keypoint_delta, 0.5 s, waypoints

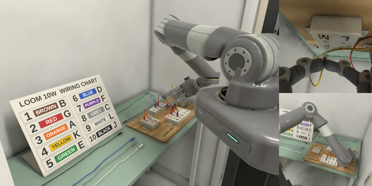R 240 492 1162, -51 62 60, -71 9 -69, 0, tips 0 -15 161, 30 102 174, 0 8 161, -30 95 176. Base. Camera 562, 0 38 92, 100 -1 0

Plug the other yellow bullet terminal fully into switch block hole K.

R505499499497501497496499498t500516489i500505496m500480487r500500500 B500500500
